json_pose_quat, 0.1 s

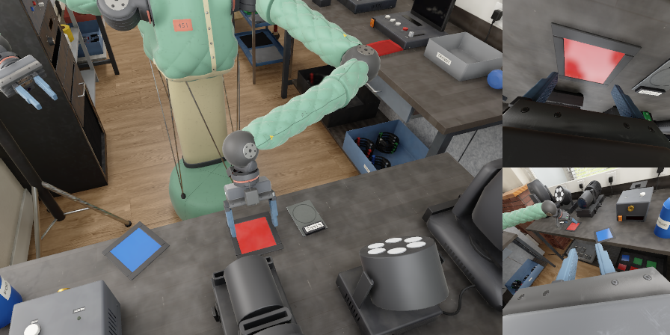R 533 -464 287, 76 53 -38, 54 -83 -10, 34. L 910 -26 45, 50 -1 -87, 2 100 0, 100. Camera 1395 -176 788, -67 20 -72, 30 95 -2
{"right": {"position": [0.533, -0.464, 0.287], "rotation": [0.197, -0.802, -0.209, -0.523], "gripper": 0.034}, "left": {"position": [0.910, -0.026, 0.045], "rotation": [0.259, 0.008, 0.966, -0.002], "gripper": 0.100}}

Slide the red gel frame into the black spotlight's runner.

{"left": {"position": [0.910, -0.026, 0.023]}}
